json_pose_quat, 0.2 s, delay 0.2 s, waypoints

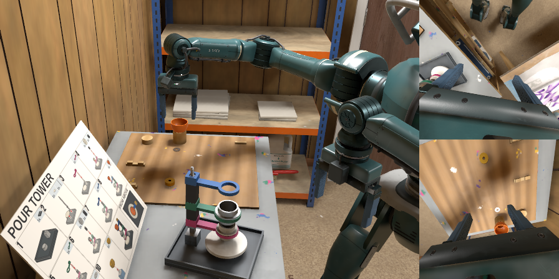R 369 -582 180, 0 0 -100, 75 -66 0, 79. L 352 6 198, 0 0 -100, 0 100 0, 110. Base. Camera 1010 422 754, -53 -70 -49, -80 60 1
{"right": {"position": [0.369, -0.582, 0.180], "rotation": [0.002, 0.912, 0.411, 0.000], "gripper": 0.079}, "left": {"position": [0.352, 0.006, 0.198], "rotation": [0.000, 0.000, -1.000, 0.000], "gripper": 0.110}, "base": [0.000, 0.000, 0.000]}

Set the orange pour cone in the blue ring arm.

{"right": {"position": [0.341, -0.626, 0.172], "rotation": [0.002, 0.848, 0.530, 0.000], "gripper": 0.078}}
